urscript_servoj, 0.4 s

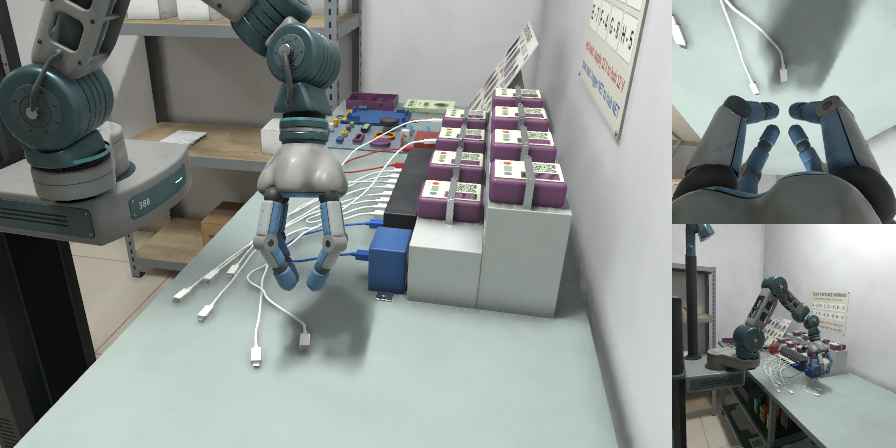R joints 56 -66 21 114 31 40 20, 527 -212 908, 9 -39 -92, 85 -45 28, 25, tips 0 -22 157, 22 0 157, 0 22 158, -22 0 157. Torso joints 571. Base. Camera 743 -795 1276, -26 86 -44, 96 28 -1
servoj([0.9726, -1.1557, 0.3585, 1.9868, 0.5427, 0.6963, 0.3423])
rq_move(215)
set_thumb([0.000, -0.022, 0.157])
set_index([0.022, 0.000, 0.157])
set_middle([0.000, 0.022, 0.158])
set_ring([-0.022, 0.000, 0.157])
set_torso([0.571])
set_base([0.000, 0.000, 0.0000])

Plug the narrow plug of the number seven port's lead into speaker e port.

servoj([0.9788, -1.1753, 0.4355, 2.0439, 0.5126, 0.5527, 0.3884])
rq_move(214)
set_middle([0.000, 0.023, 0.158])
set_ring([-0.022, 0.000, 0.158])
